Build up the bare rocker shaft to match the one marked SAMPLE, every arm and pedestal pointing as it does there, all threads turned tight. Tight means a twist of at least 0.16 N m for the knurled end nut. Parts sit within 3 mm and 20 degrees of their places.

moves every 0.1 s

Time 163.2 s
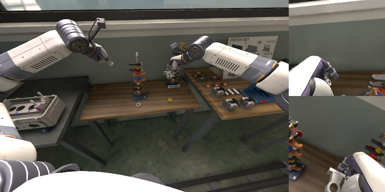C546 R538582373474597497489500599033t515513624i515578625m507545562r490542556l478542551e609545286 L457565370544587524547500412024t516480625i515426625m506456574r490460566l478461560e381549293 E512546

R460453507500499500500
R459453508e464473516
R458453509500499500500e460471514
R458455511
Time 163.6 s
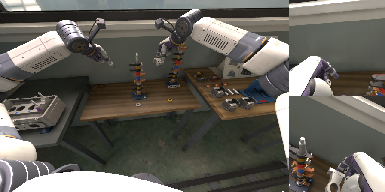C546 R521562377474597496488501599033t515513624i515578625m507545562r490542556l478542551e594534293 L457565370544587524547500412024t516480625i515426625m506456574r490460566l478461560e380549293 E512546

R456460513501499500500
R455467515
R454475517500499500500
R455483519 L500500500
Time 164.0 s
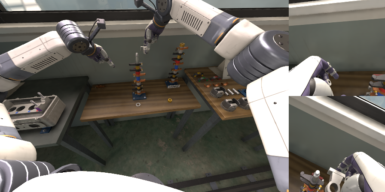C546 R502550383474597496486501599033t515513624i515578625m507545562r490542556l478542551e570527298 L457565370544587524547500412024t516480625i515426625m506456574r490460566l478461560e380549293 E512546

R461493517
R470500514501500500500
R484502509
hold
